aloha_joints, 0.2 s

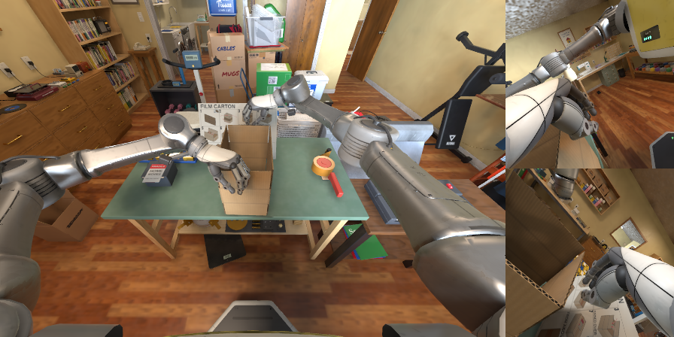R joints 77 25 -67 31 -41 62 86, 810 6 1066, 21 34 -92, -4 94 34, 10, tips 16 38 134, 25 64 135, 7 64 135, -12 64 131. L joints 57 57 -62 106 -47 57 121, 442 50 1065, -28 -33 -90, 16 91 -38, 10, tips 16 -38 134, 25 -64 136, 7 -64 135, -11 -65 131. Torso joints 767. Base. Head 0 46. Camera 138 1 1467, 69 0 -72, 0 -100 0
[0.993, 0.995, -1.084, 1.853, -0.828, 0.988, 2.108, 0.10, 0.016, -0.038, 0.134, 0.025, -0.064, 0.136, 0.007, -0.064, 0.135, -0.011, -0.065, 0.131, 1.350, 0.443, -1.174, 0.540, -0.717, 1.081, 1.506, 0.09, 0.016, 0.038, 0.134, 0.025, 0.064, 0.135, 0.007, 0.064, 0.135, -0.012, 0.064, 0.131, 0.767, 0.000, 0.000, 0.000, -0.001, 0.798]

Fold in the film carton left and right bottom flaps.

[1.004, 0.983, -1.085, 1.829, -0.823, 0.998, 2.104, 0.10, 0.016, -0.038, 0.134, 0.025, -0.064, 0.136, 0.007, -0.064, 0.135, -0.011, -0.065, 0.131, 1.329, 0.496, -1.170, 0.663, -0.741, 1.032, 1.557, 0.09, 0.016, 0.038, 0.134, 0.025, 0.064, 0.135, 0.007, 0.064, 0.136, -0.012, 0.064, 0.131, 0.767, 0.000, 0.000, 0.000, -0.001, 0.798]
